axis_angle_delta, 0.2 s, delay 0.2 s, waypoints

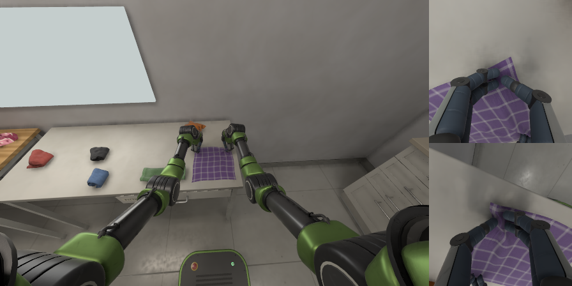R 746 -121 817, -1 -1 -100, -89 -45 1, 9, tips 0 -13 145, 12 13 146, -12 14 146. L 746 77 816, -1 1 -100, 87 -49 -1, 2, tips 0 9 142, 12 -10 144, -12 -9 144. Base. Head -3 49. Camera 113 -4 1600, 66 -3 -75, -5 -100 0

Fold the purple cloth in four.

right position: -0.1 0.0 -0.2; rotation: 0.56 -0.83 -0.03 0.6; gripper: 0.2; thumb: 0.0 0.4 0.0; index: 0.0 -0.5 0.0; middle: 0.0 -0.4 0.0
left position: 0.0 0.1 0.0; rotation: -0.48 -0.88 -0.06 0.8; gripper: 0.6; thumb: 0.0 0.3 0.4; index: 0.0 -0.1 0.3; middle: 0.0 0.0 0.3
base: 0.0 0.0 0.0
head: -0.1 0.1
